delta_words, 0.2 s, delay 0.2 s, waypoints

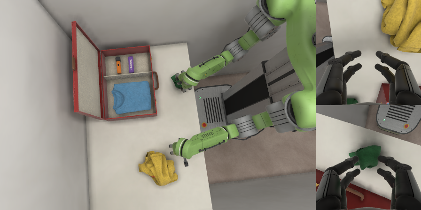R 142 1193 375, -9 98 19, 40 21 -89, 44, tips 18 -30 147, 18 30 147, -18 30 147, -18 -29 147. L 114 1146 -16, 0 100 0, -98 0 -20, 33, tips 18 25 147, 18 -25 147, -18 -25 147, -18 25 147. Base. Camera 1257, -1 98 19, 100 1 0

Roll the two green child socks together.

R right 4 down 24 near 8 tipaway 7 cw 3 tipleft 3 close 3t500501500i500499500m500499500r500501500 L down 1 tipaway 0 close 1t500499500i500501500m500502500r500500500 B500500500
